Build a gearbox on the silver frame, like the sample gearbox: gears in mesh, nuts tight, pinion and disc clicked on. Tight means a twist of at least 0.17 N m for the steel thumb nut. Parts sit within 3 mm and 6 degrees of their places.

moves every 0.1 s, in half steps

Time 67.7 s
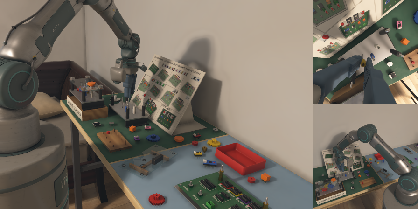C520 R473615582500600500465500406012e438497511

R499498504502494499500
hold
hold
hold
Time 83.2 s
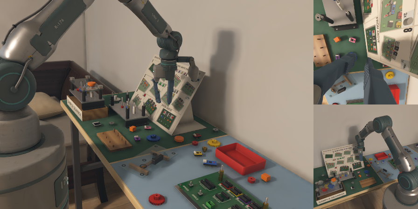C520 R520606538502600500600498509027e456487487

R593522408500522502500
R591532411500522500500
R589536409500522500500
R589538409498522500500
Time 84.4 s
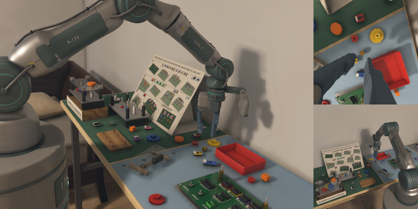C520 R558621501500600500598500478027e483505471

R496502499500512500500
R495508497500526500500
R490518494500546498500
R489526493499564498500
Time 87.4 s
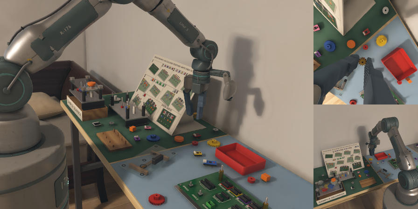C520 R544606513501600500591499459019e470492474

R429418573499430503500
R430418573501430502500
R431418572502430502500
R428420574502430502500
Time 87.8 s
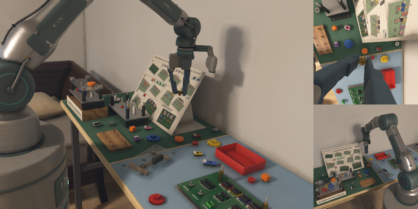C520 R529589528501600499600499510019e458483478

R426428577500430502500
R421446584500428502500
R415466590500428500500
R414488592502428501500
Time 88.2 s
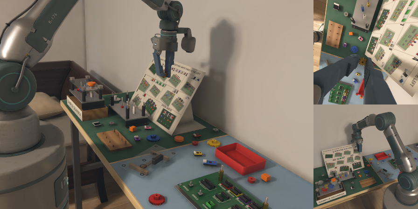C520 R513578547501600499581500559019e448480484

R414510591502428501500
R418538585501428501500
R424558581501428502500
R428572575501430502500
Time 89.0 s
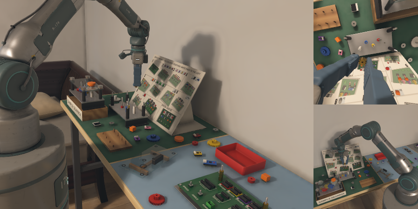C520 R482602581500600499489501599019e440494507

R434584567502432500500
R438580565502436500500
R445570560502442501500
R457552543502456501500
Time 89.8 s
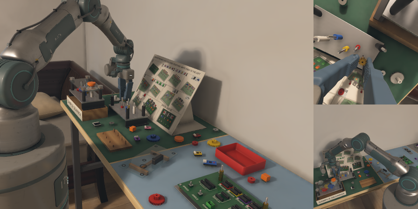C520 R466624599501600500434500575019e435511522

R497498497
hold
hold
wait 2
R498498496
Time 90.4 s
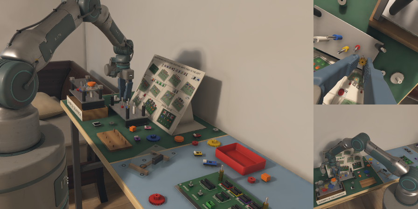C520 R465624599501600500435500576019e435511522

R497502495504498501500
R500506494
R501508496
R500508497
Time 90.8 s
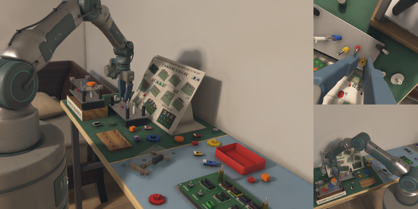C520 R466625599500600502434498575019e435511522

R497508497
R497506497
R497508497
R500508497
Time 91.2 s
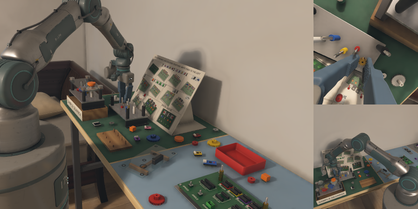C520 R465628599500600502434499575019e435512522

R500508497
R497506497
R497506497
R497506497
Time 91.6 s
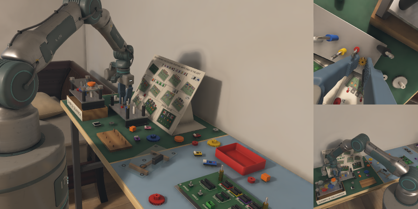C520 R465630599500600502434498575019e435513523

hold
hold
R499496499
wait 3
R499496499500500500514
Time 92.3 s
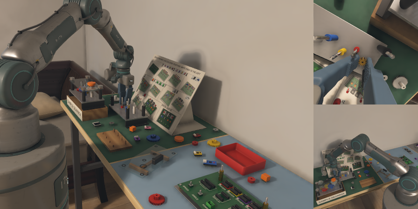C520 R465630599500600502434498575019e436514523

R499496499500500500508
hold
hold
R498498496
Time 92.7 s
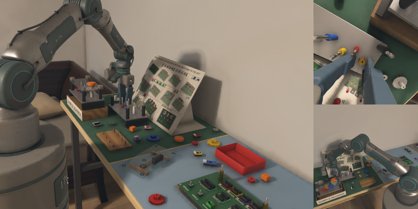C520 R465630599500600502434498575027e436514523

hold
R497496497501500499500
R497480497
R497456497
R500422497
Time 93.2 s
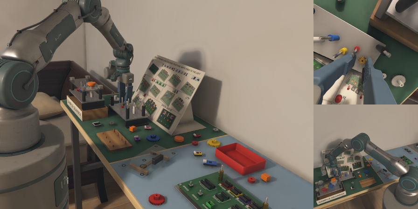C520 R465627599500600503434498575027e435511522

R501402490500502500500
R509406460501510501500
R519432424502520501500
R527468393500528503500
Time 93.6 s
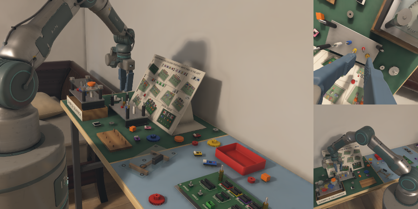C520 R467610593500600504438497578027e434497512

R530496379500532503500
R532508374501534503500
R532508372502534501500
R532508372502532501500
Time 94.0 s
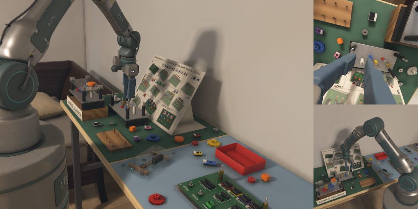C520 R474610565499600506461495592027e437484498

R531510374502532501500
R534510374501534503500
R534508372500534500500
R533508374500532500500
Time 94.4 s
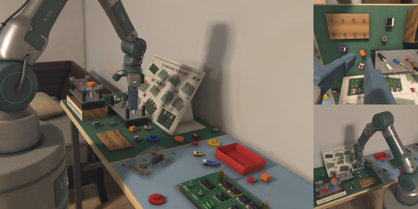C520 R481612542499600508481492598027e441477484

R531508373500532500500
R534510373502534500500
R534508373502534500500
R534510373500532500500
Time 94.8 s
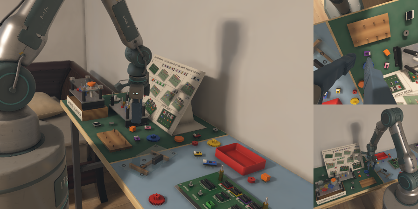C520 R488614515501599510506490599027e445472471

R534508375500532498500
R533510374502534498500
R533510373502534500500
R536510372500532500500
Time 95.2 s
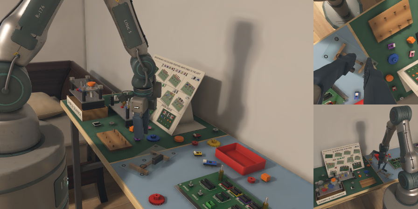C520 R495617489503599512529488595027e449470459

R535510374499532498500
R535510374499532498500
R535510373501534497500
R535510373501534497500
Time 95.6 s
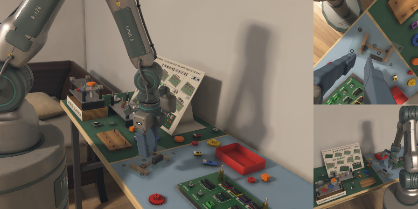C520 R503619459507599513554486583027e454471445

R534510374499532498500
R534510381499530498500
R530508392500528497500
R522506423499520499500
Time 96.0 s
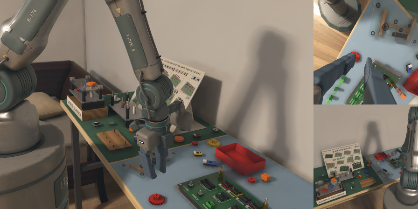C520 R510622434511599512571484569027e458473432

R514502452499512499500
R506500481
R503498494499502499500
hold
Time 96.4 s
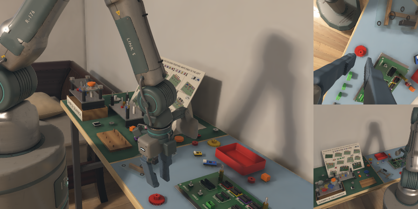C520 R511622428512599511575484565027e459474428

hold
hold
hold
R499498504
hold
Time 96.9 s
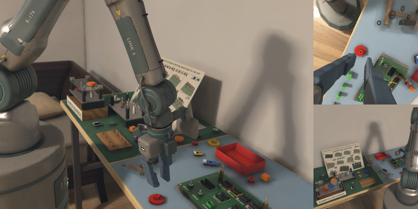C520 R512622428512599511575484565027e459474428

hold
hold
R496502502500490500500
R495508503500476500500
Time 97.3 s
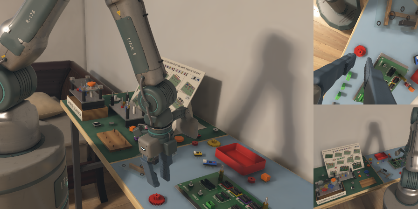C520 R512622428512599511574484565027e460475428

R492516506500456500500
R487524510499438499500
R483528511499428498500
R483530510500426500500
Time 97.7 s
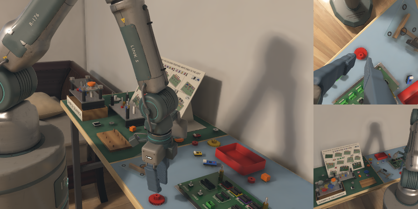C520 R510627430507599514540484590027e464478428

R488528507500442500500
R491528505500464500500
R494528503500482500500
R496528501
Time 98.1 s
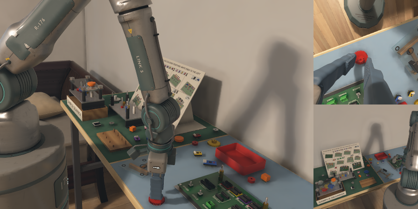C520 R508634431502599516511484598027e470483427

R498524500
R498518500
R498510500
hold
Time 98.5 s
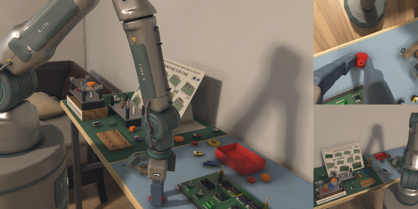C520 R508638431501599516510484598027e473485427

hold
R498500500500500500490
R498500500500500500485
hold
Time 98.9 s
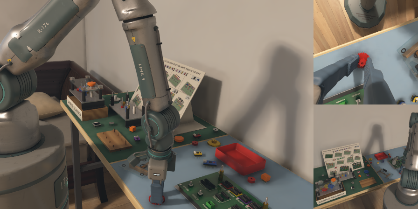C520 R508638431502599515510485598019e473485427

hold
hold
R498498500
R498484500500502500504
R496462500
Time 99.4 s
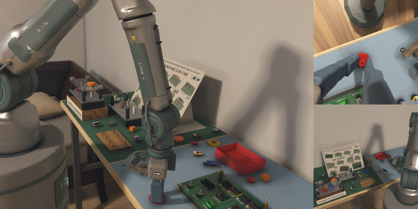C520 R508636430502599516511484598018e472485426

R496428502
R495402511
R489402543500508500500
R478418579500516502500
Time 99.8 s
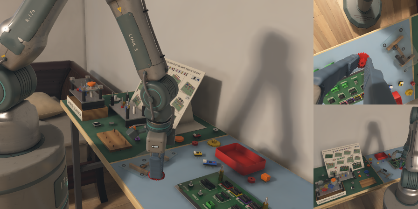C520 R506618436503599515515484598018e458473431

R472440607500520502500
R469456619502522500500
R467468625502524500500
R466474626504526501500
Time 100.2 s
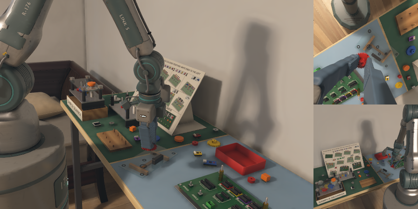C520 R500609461505599514531485594018e446466443

R466482628504526501500
R466490629504524499500
R467494629504524498500
R467496628504524500500
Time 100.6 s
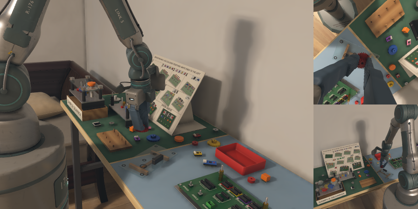C520 R494608488509599514548484586018e440465454

R466498629503524501500
R466498629503524501500
R466498629504524500500
R465498628504526499500
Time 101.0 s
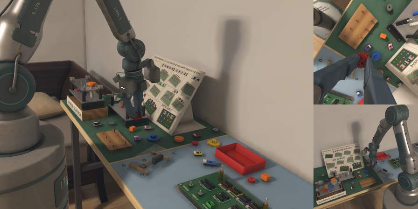C520 R487608515511599513563483576018e437467467

R464500627503526500500
R467500627503524500500
R467500628503524500500
R467502626503524500500
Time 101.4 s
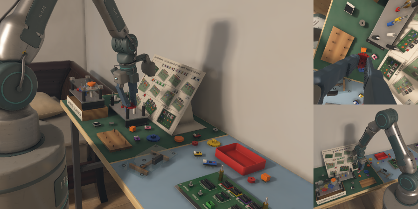C520 R481608542514599511576483563018e435472481

R465504627501524498500
R465506626503524497500
R466508624504524498500
R467510622503524499500
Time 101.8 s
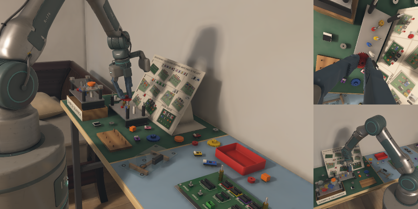C520 R474610568516598508586482548018e432481497

R469512617503524499500
R472514607503520499500
R479510576503514499500
R486504546503510499500
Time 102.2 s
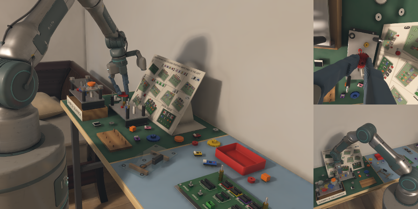C520 R469613588518598506591481536018e430493511

R492498518
R496498505
hold
hold
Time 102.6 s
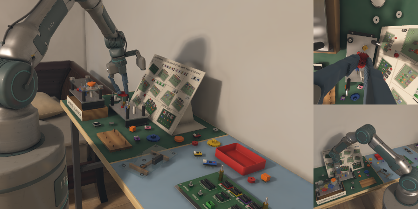C520 R469613590518598507592481535018e429495512

hold
hold
R498496495
hold
hold
R499496497
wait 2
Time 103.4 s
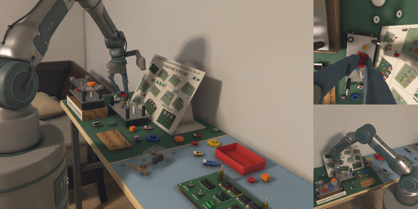C520 R469613590518598507592481535018e429494512

R499498497501500498500
R497500497501500496500
R494500498502498494500
R494500498503498493500
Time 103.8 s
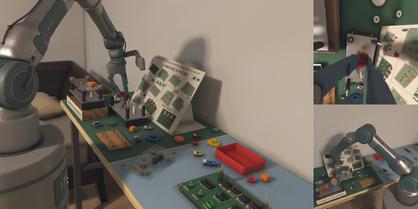C520 R469614589520598508591478535018e429494512

R495504496
R497506497501500496500
R499508497
R499508497
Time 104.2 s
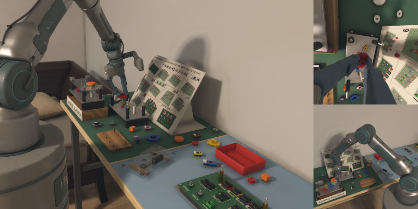C520 R468615589523597509590475536018e428494512

R499510497
R499510497
R499510497
R499508497
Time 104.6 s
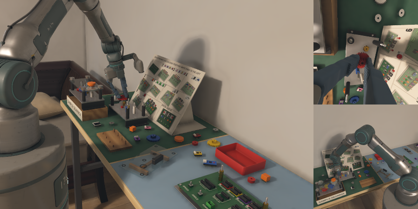C520 R468618589523597509590475536018e428495513

R499510497
R499510497
R499508497
R499508497
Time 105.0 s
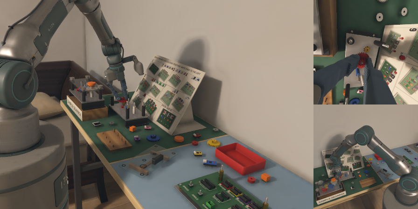C520 R468620589523597509590476536018e429497514

R499508497
R499510497
R499510497
R499510497
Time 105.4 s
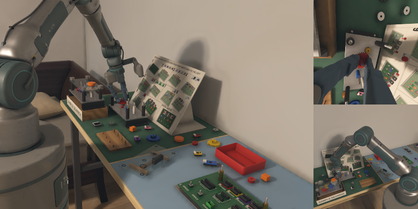C520 R468623589523597509590475536018e429498515

R499508497
R499508497
R499508497
R499510497
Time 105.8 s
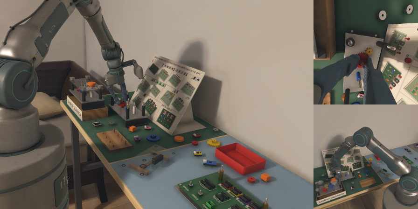C520 R468625589523597509590475536018e429499516

R499506497
R499502497
hold
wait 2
R499496497500500500515
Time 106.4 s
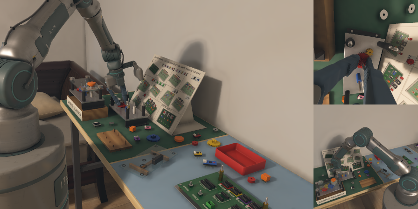C520 R468627589523597509590475536018e429500516

R499496497500500500508
hold
hold
hold
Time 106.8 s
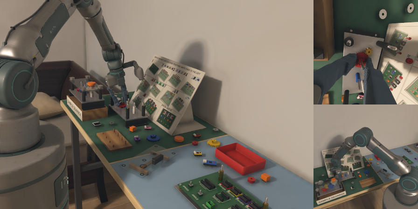C520 R469626589523597509590475535025e430500516

R494500498
hold
R498498499
R499488497
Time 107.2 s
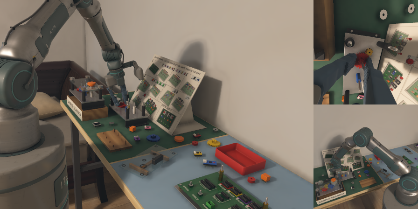C520 R468626589523597509590476536026e429500516

R499474497
R498446495
R495416485
R487416456500504500500
